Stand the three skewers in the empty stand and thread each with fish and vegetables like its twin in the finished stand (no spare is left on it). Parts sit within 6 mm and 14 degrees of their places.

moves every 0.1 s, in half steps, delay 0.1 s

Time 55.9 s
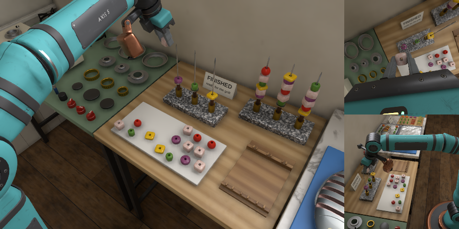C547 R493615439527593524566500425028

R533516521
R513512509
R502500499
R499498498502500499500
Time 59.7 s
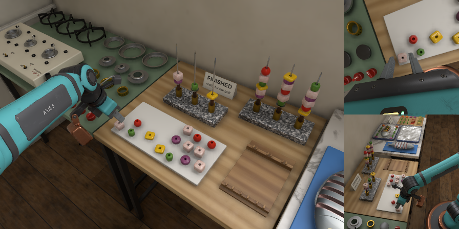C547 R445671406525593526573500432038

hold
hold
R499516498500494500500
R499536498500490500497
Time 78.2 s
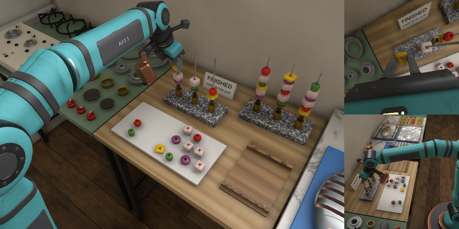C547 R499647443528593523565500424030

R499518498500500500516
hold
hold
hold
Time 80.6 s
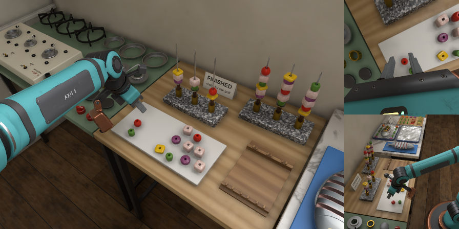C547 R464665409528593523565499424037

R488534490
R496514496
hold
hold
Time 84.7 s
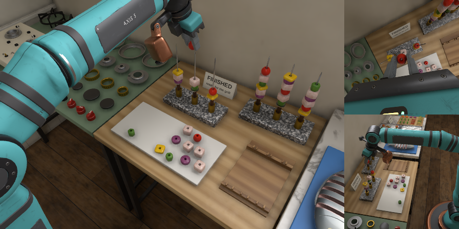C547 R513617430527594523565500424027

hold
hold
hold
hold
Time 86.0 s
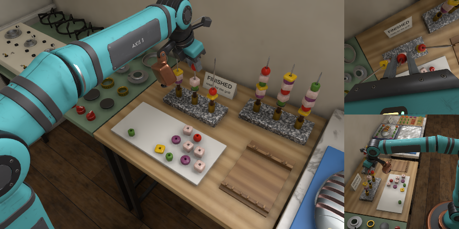C547 R514641432528593523565500424027

R499524498500500500516
hold
hold
R499498498
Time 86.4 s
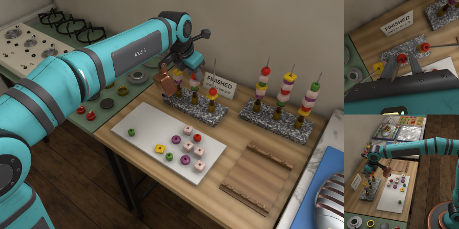C547 R514649432528593523565500424043

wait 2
R480492483
R461490466500502500500
R442490437500516500500
R440500420500534500500
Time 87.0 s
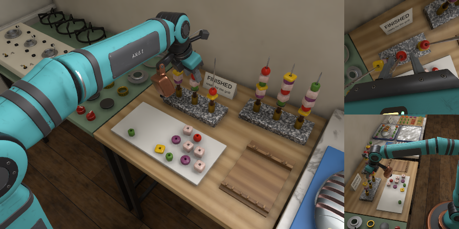C547 R512648429528593523565500424043

R459518418500554500500
R483532426500568500495
R503542434501578502500
R507542438501580502500
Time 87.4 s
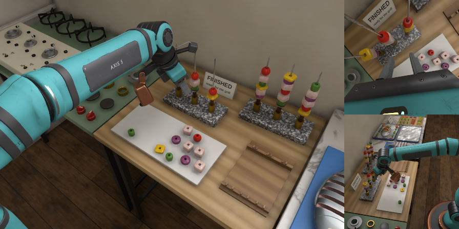C547 R504651415533593515540500408038

R507542438500580500500
R507544438500578500500
R507550438498576501500
R507554443500572500500
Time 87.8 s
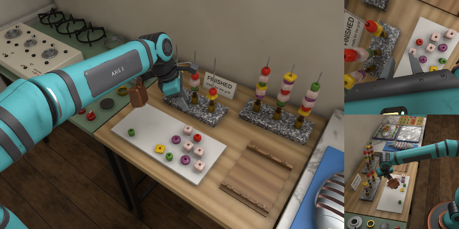C547 R505659405536593497491500400038

R504556458500552500500
R501552475500532500500
R499534489
hold
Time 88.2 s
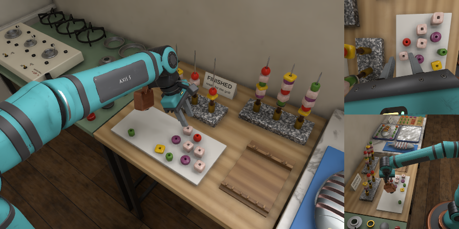C547 R507669397533593485457500410038

hold
hold
R499518498500498500500
R499538498500496500497
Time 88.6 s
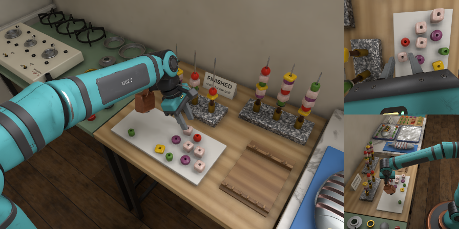C547 R506671396532593484456500410038

R501552497
R499548498500498500497
R499532498
R497514499500500500497
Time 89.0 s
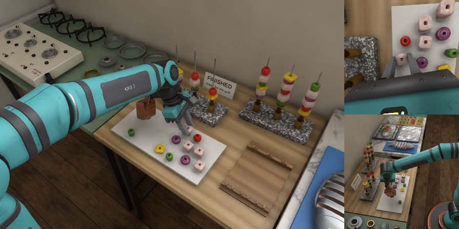C547 R507680396532593485457500410032

hold
R499498498500500500497
hold
hold
R500472500
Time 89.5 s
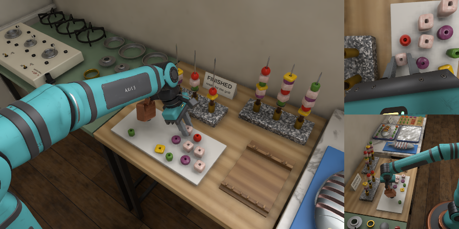C547 R507681396533593485457500410028

R501440502500496500500
R509398509500482500500
R519372520500462500500
R529356532500442500500
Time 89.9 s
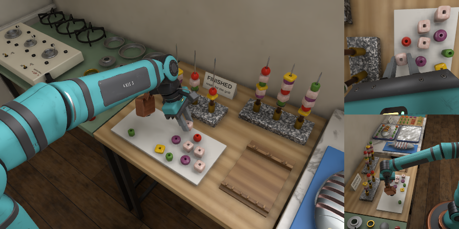C547 R507672397533593486460500408028

R535352538500430500500
R539352543500424500500
R541350542502422499500
R542350544501420497500
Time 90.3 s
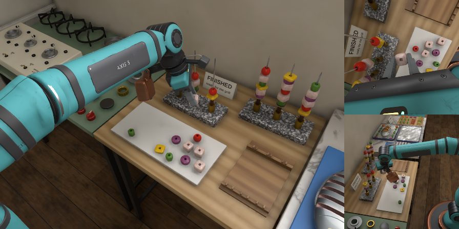C547 R513646404535594499499500400028

R542354544501420497500
R549374549501424497500
R554404554502432499500
R552456550500454500500
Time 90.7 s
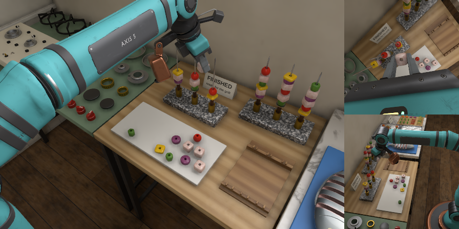C547 R520621412531593517547500412028

R545500540500474500500
R528518524
hold
hold
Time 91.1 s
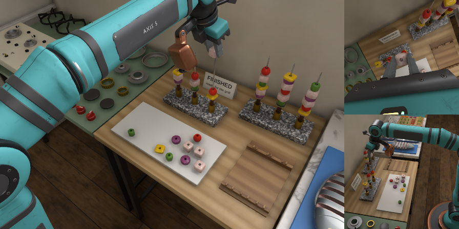C547 R529617420527594523565500424028

hold
hold
hold
R498498501
hold
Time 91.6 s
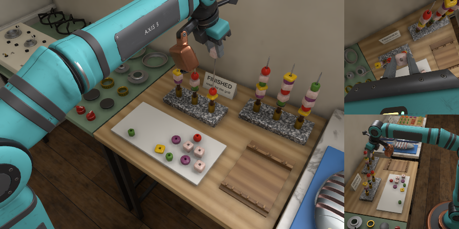C547 R529617420527593523565500424028

hold
R497498499
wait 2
R498508496
R498522496
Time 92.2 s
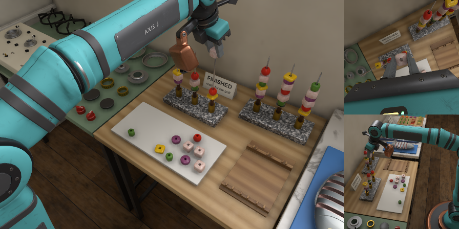C547 R529617420527593523565500424028

R498538496
R497550499
R497572499
R497592499
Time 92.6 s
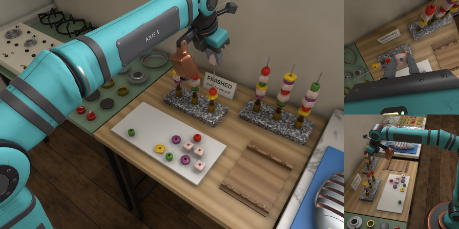C547 R529625420527593523565500424028

R499604498
R499604498
R498586496
R496566497
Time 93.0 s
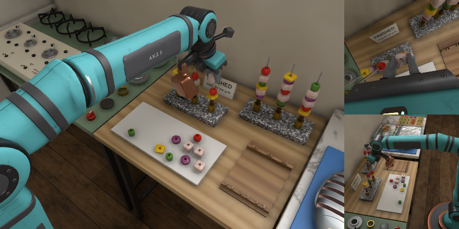C547 R529644420527593523565500424028

R496538497
R497518499500500500516
R499506498
hold
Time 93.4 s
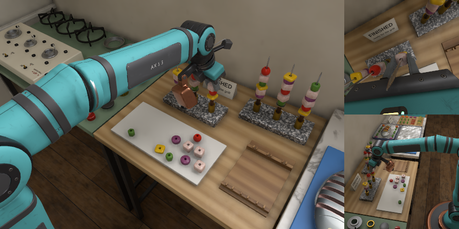C547 R529651420527593523565500424039

hold
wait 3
R478492482
R453488463
R415486442
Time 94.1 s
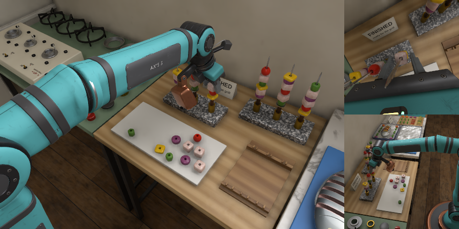C547 R527651419527594523565500424044

R387494436
R364512443
R354528454500500500488
R350538463
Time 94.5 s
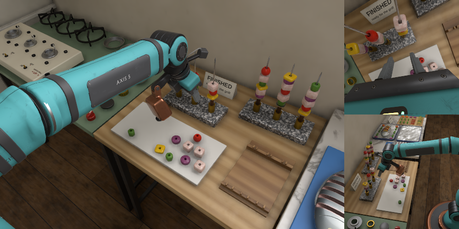C547 R507651408528593523565500424044

R349540466
R349540466
R350540468
R352544469
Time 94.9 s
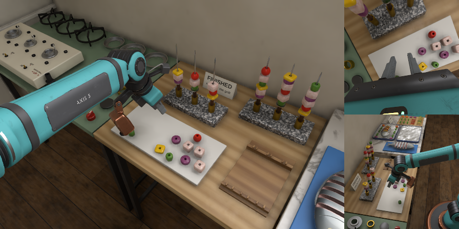C547 R480659402528593523565500424032

R365548471
R402554478
R442554487
R475540495
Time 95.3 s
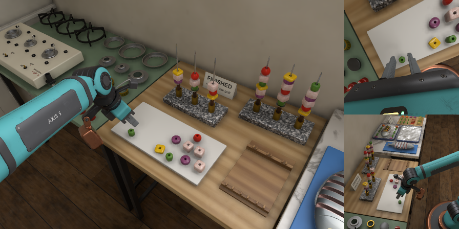C547 R458668397528593523565500424032

hold
hold
hold
hold
hold
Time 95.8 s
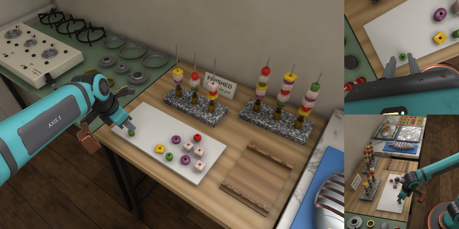C547 R457672397527593523565500424032

R499518498
R501538497500500500497
R501552497
R499548498500500500497
R499530498
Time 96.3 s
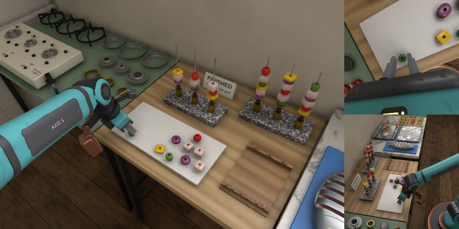C547 R457677397527593523565500424029

R499512498500500500497
hold
R499500498500500500497
hold
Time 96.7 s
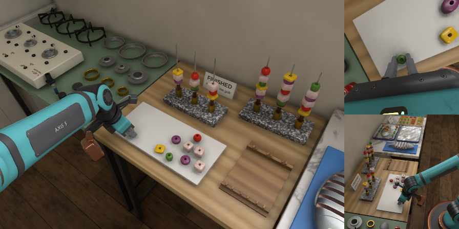C547 R457681397527593523565500424024

hold
R500472500
R504440503
R516402519
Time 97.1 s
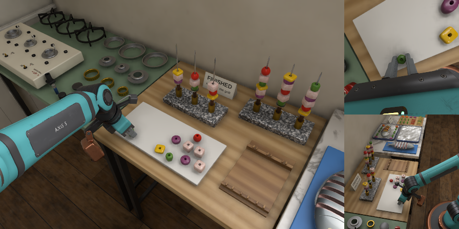C547 R457681397527593523565500424022

R531380536
R548372556
R556370568
R564372575
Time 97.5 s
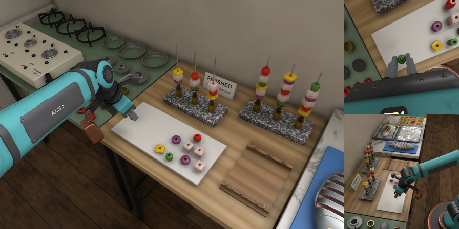C547 R461661402527593523565500424022

R565374577
R565374577
R564374575
R568378578
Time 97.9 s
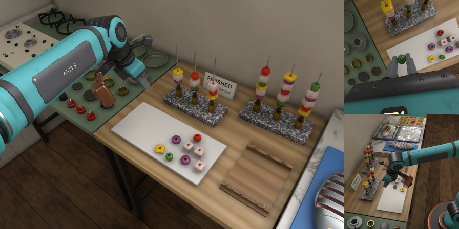C547 R473639416527594523565500424022

R574386581
R585416589
R595450591
R586486578
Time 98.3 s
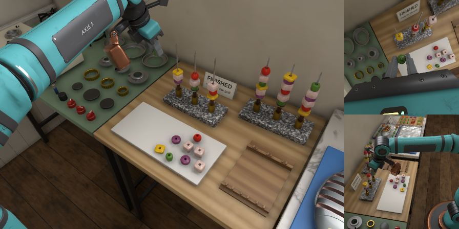C547 R486618431527594523565500424022

R569502557
R538506530
hold
hold
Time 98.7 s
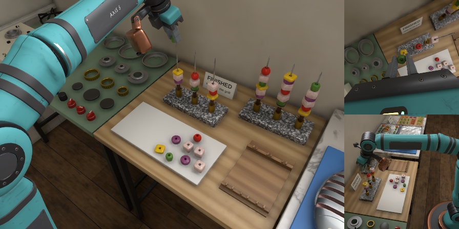C547 R499617443527594523565500424022

hold
hold
R502512499
R502526499
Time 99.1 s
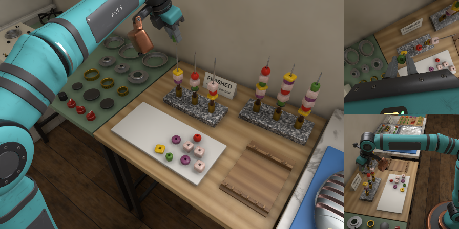C547 R499618443527593523565500424022

R502552499
R501572497
R499598498
R499612498
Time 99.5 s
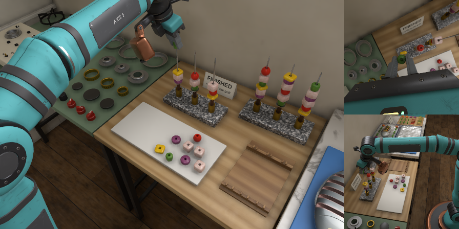C547 R499626443527593523565500424022

R499606498
R498584496
R498550496
R498522496500500500516
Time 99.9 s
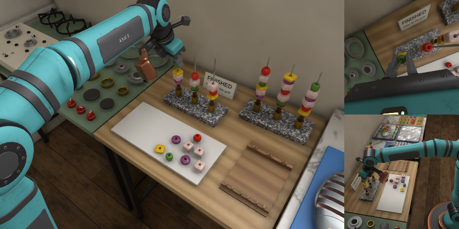C547 R499645443528593523565500424022

R499504498
R499500498
hold
hold
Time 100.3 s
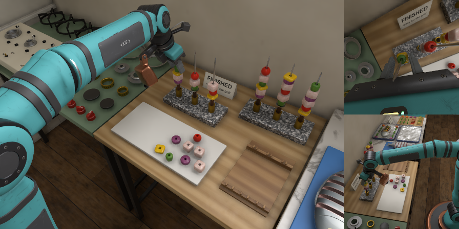C547 R499648443528593523565500424038

hold
hold
hold
R501496497
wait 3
R479492479
R458486456500504500500
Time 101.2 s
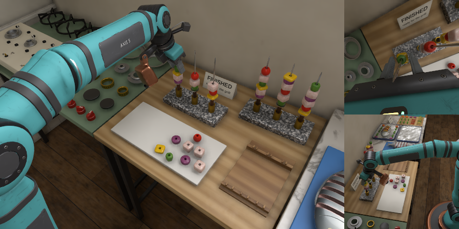C547 R499648443527593523565500424038

R453488414500518500500
R466502383500536500500
R502522360500558500500
R535536355500574500500
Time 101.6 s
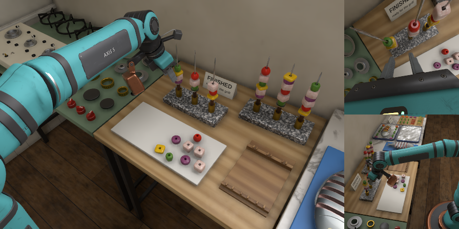C547 R493648427531593519554500416038

R559544354500584500500
R565546353500586500500
R566546351500588500500
R564544352498586501500
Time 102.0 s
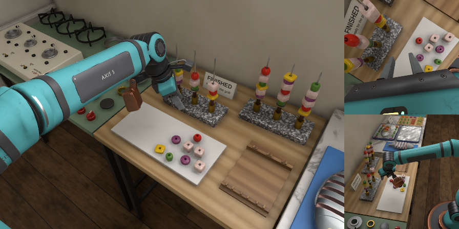C547 R502656401536593503506501400038

R561546358498582501500
R555548372498574501500
R539554407500554500500
R522556446500532500500
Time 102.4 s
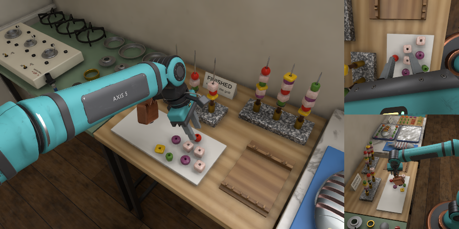C547 R513664377532594485458501409038

R509540478497514499500
hold
hold
hold
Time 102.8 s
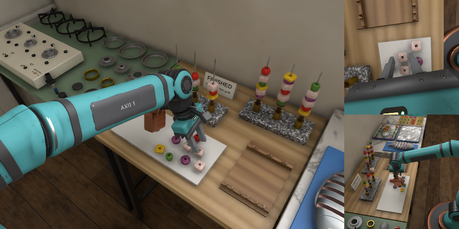C547 R515671373531593481449500414038

R499518498502504499500
R499538498502508499497
R499552498
R498550501500504500497
R497534499
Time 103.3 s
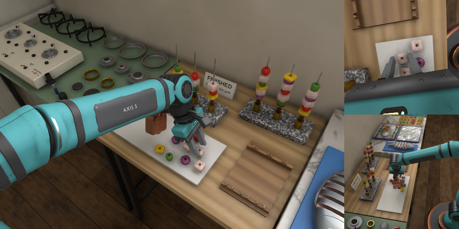C547 R515677373531593481446500416035

R497514499501500502497
hold
R499498498500500500497
hold
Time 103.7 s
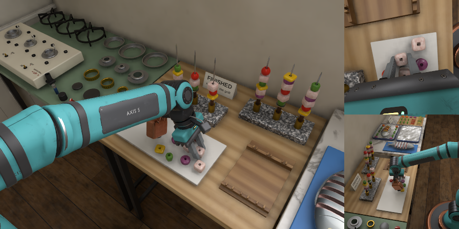C547 R515681373530593481446500416030

hold
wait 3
R498500501
hold
hold
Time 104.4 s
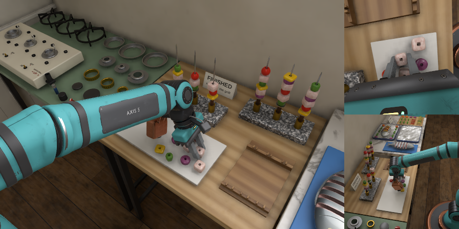C547 R515681373530593481446500416029

hold
R500472500
R498442505500496500500
R496402524500480500500
R494382550500464500500
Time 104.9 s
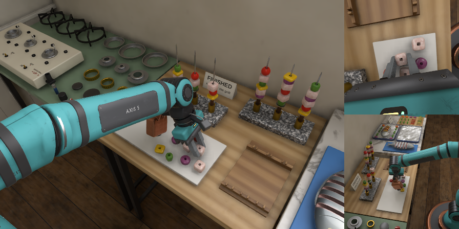C547 R515677373530593481446500416028

R491372576500446500500
R489374595500436500500
R487376603500430500500
R486378606500428500500
